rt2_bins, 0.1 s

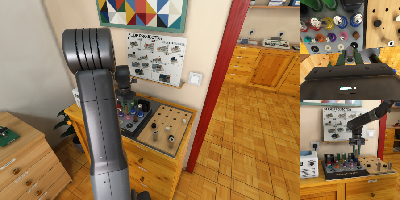R 556 -153 171, 0 0 -100, -76 -65 1, 26. Base. Camera -87 -34 689, 75 -31 -58, -38 -92 0

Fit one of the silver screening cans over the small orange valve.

0 144 136 133 128 128 128 255 128 128 128
